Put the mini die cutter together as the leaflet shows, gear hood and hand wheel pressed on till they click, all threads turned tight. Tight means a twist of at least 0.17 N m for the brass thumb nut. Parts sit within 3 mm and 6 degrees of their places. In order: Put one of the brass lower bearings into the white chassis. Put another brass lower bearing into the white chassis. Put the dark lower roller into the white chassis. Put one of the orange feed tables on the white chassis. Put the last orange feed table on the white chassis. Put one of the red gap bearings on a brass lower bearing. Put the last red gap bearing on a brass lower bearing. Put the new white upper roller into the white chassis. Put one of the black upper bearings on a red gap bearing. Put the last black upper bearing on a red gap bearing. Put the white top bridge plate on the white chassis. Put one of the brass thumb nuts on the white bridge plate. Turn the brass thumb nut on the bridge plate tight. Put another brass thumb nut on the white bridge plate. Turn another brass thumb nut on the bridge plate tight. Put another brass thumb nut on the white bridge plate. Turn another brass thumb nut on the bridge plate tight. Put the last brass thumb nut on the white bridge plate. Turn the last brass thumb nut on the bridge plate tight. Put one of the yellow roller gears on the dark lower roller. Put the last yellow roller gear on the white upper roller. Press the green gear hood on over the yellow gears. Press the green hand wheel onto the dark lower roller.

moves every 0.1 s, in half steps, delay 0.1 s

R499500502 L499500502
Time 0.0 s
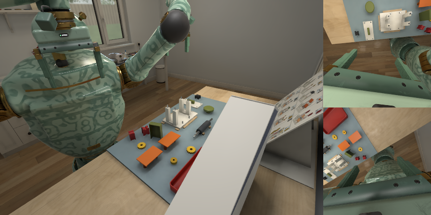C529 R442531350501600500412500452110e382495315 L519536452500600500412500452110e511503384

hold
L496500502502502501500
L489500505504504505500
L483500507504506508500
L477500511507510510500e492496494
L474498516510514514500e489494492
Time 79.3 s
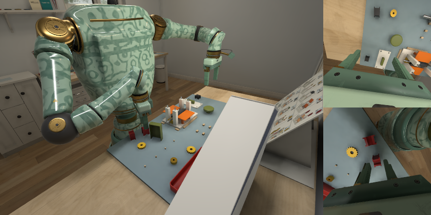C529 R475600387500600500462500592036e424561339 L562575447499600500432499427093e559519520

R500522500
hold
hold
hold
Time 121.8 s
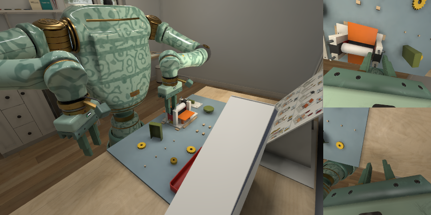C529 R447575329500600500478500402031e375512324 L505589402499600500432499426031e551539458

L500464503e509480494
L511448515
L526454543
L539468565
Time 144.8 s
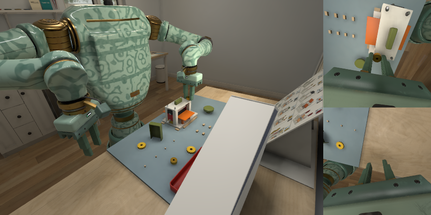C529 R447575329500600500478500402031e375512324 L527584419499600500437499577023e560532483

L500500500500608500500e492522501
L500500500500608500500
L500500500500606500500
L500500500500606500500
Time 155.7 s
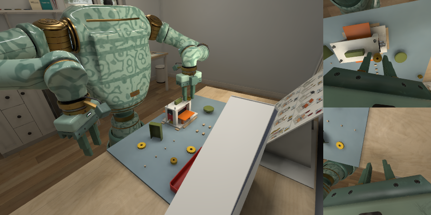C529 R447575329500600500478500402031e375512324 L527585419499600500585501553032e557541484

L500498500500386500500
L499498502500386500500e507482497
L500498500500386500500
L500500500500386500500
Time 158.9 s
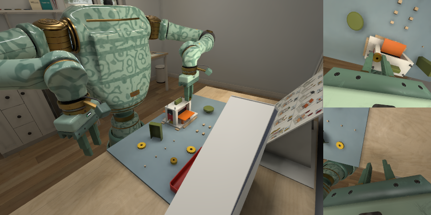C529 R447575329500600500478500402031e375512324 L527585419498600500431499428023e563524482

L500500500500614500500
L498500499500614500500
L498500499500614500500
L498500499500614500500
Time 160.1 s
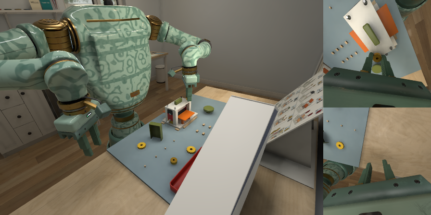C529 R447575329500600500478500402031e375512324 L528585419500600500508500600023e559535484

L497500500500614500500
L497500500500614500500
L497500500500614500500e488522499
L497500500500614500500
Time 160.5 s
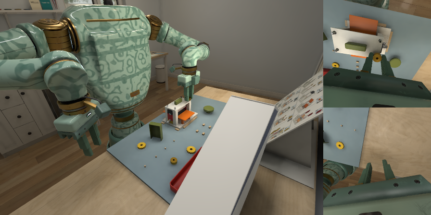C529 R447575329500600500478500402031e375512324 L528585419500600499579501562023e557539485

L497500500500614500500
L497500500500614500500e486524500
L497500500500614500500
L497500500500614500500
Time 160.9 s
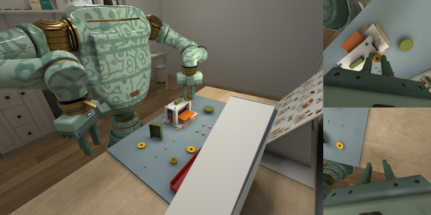C529 R447575329500600500478500402031e375512324 L528585418499600499599501485023e555544485

L497500500500614500500e484526498
L497500500500614500500
L499500502500590500500
L499500502500546500500
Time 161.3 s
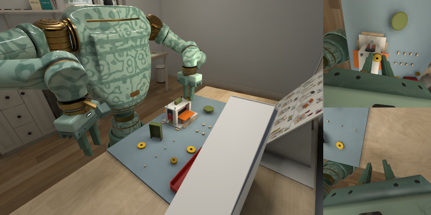C529 R447575329500600500478500402031e375512324 L527585419498600499557500418023e552549485

L499500502500514500500
hold
hold
L497500500500500500510
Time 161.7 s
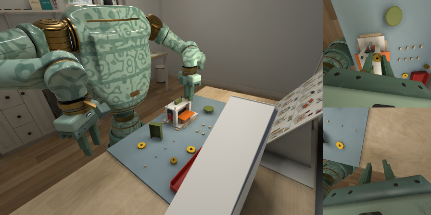C529 R447575329500600500478500402031e375512324 L527585419498600499547500412023e551550485

L497500500500500500509
L500500500
hold
L500498500500474500500
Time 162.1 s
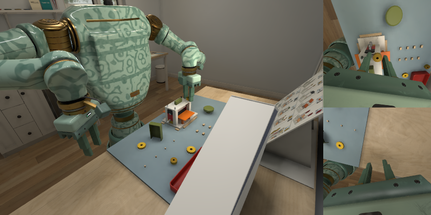C529 R447575329500600500478500402031e375512324 L527585419498600499547500412032e551550485

L500498500500432500500e507490500
L502498501500400500500
L500500500500388500500
L500500500500388500500e513478499
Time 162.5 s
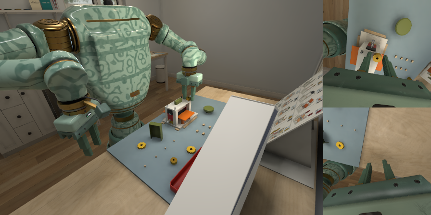C529 R447575329500600500478500402031e375512324 L527585419498600499579501438032e553548485

L499498502500388500500
L499498502500386500500
L500498500500386500500
L500500500500388500500e510482497
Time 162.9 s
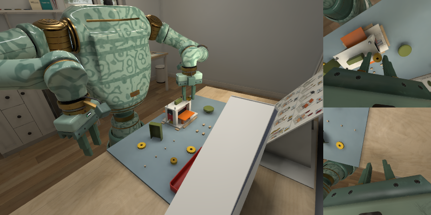C529 R447575329500600500478500402031e375512324 L527585419499600499597501525032e556543485

L500500503501388498500
L499498502500386500500
L500498500500386500500e507482497
L500500500500388500500
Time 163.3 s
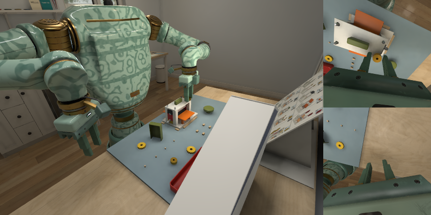C529 R447575329500600500478500402031e375512324 L527585419499600500548500588032e558538484

L500500500500388500500
L499500502500388500500
L499498502500388500500
L499498502500388500500e507486497
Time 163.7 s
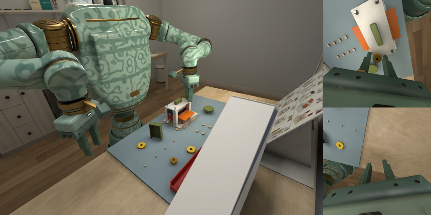C529 R447575329500600500478500402031e375512324 L527585419499600500470500595032e559534484

L500498500500386500500
L500498500500410500500
L500498500500454500500
hold
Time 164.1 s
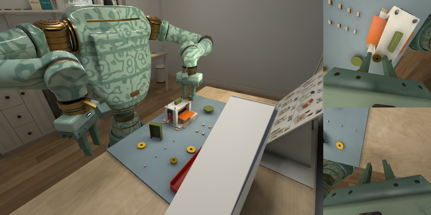C529 R447575329500600500478500402031e375512324 L527585419499600500416499554032e561531483

hold
L500500500500502500468
hold
L499500502500500500500
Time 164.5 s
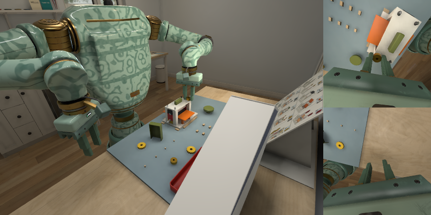C529 R447575329500600500478500402031e375512324 L527585419499600500415499553023e561531483

hold
L499500502500506500500
L499500502500544500500
L499500502500584500500
L499500502500604500500e492520501
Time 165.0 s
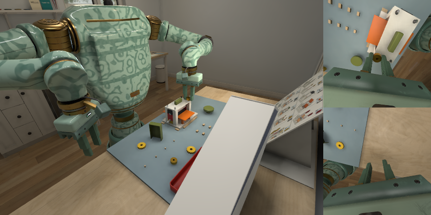C529 R447575329500600500478500402031e375512324 L527585419499600500417499556023e561531483

L500500500500606500500
L500500500500608500500
L500500500500608500500
L500500500500608500500e490522503
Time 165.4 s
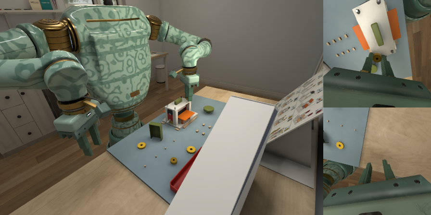C529 R447575329500600500478500402031e375512324 L527585419499600500486500599023e559535484

L500500500500608500500
L500500500500608500500
L500500500500606500500
L500500500500606500500e489522502
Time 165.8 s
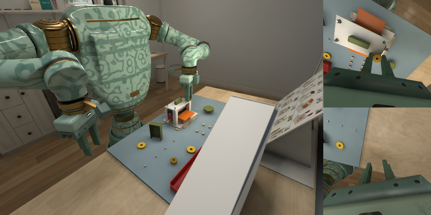C529 R447575329500600500478500402031e375512324 L527585419499600500560501580023e558538484

L498500499500608500500
L498500499500608500500
L498500499500606500500e487522501
L498500499500592500500
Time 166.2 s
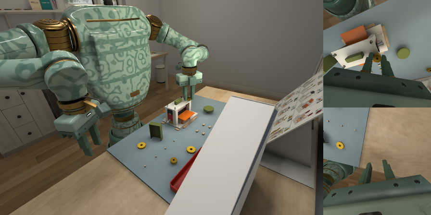C529 R447575329500600500478500402031e375512324 L528585419499600499599501516023e556542485

L498500499500574500500
L498500499500566500500
L498500499500566500500
L497500500500566500500e488520499
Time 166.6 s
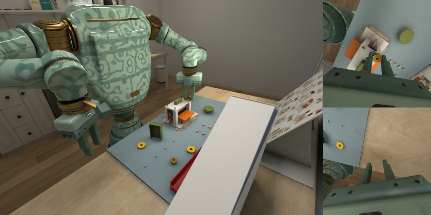C529 R447575329500600500478500402031e375512324 L528585419499600499592501460023e554546485

L497500500500562500500
L499500502500542500500
hold
hold
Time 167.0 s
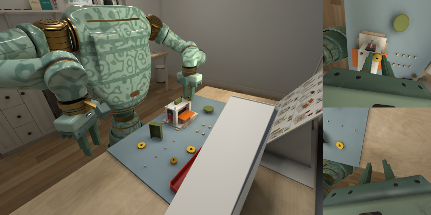C529 R447575329500600500478500402031e375512324 L527585418499600499570500429024e552549485

hold
R518508506500482500500 L499500502500500500510
R539516511500460500500 L499496502
R558524515500440500500 L500478503500498500500
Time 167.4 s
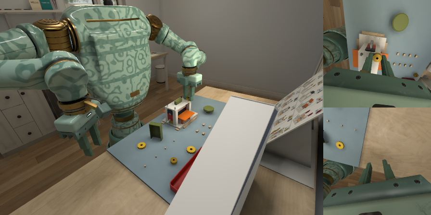C529 R448575329500600500483500402031e377513324 L527585419499600499568500426029e552549485

R570526518501428498503 L509460509500492500500
R578530522501422498500 L526458529500474500500
R578530522498420499500 L547470551500454500500
R580530523498418499500 L560482568498440499500
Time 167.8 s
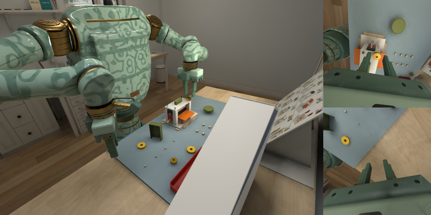C529 R462581333499600501531501405034e392519320 L530579421499600499573500432034e556543487

R581530521500418497500 L565490574500436500500
R579532520500418497500 L567492575500434500500e493466596
R579532520500418497503 L565494574500434500500e486464591
R578530522498418499500 L562494574501436498500e484460584
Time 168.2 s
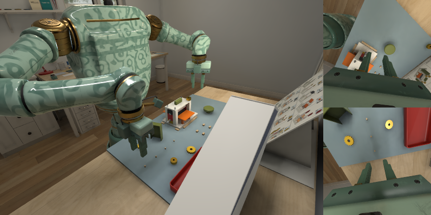C529 R479588337499600500579501439034e409527321 L543576435499600499596500471034e556535506

R579530520498420499500 L559494569501440498500
R579530520500420497500 L548496554501450498500
R573532518500424497500 L535496537500464500500
R554534514500444497500 L518498520500482500500
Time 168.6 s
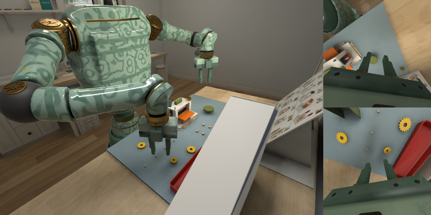C529 R495595341499600500600501493037e425534326 L555575449500600499599500514034e553526522

R533536509500466497500 L506498509
R515524503498484499500
hold
hold
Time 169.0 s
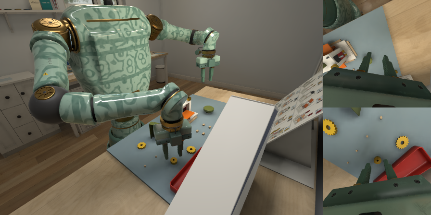C529 R503601343499600500597501523037e433539331 L558575452500600499598500522034e552524524

hold
R500516500500500497500
R500530500
R499536502501498498500
